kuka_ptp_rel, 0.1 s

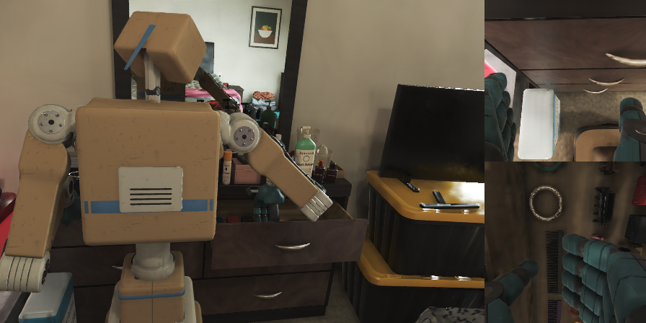R joints 0 49 103 49 -96 8, 382 -475 126, 0 1 -100, 100 2 0, 34, tips 0 -53 181, 43 7 181, 14 7 181, -14 7 181, -43 7 181. L joints -27 10 139 11 -74 91, 348 297 160, 57 1 -82, 0 -100 -1, 156, tips 0 97 180, 43 -93 183, 14 -93 183, -14 -93 183, -43 -93 183. Torso joints 420. Camera -917 -37 868, 92 -21 -33, -20 -98 8

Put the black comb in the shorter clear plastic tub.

R: PTP_REL {A1 0.09, A2 -2.11, A3 -2.54, A4 -2.17, A5 1.52, A6 -1.97}
R: GRIP(34.5)
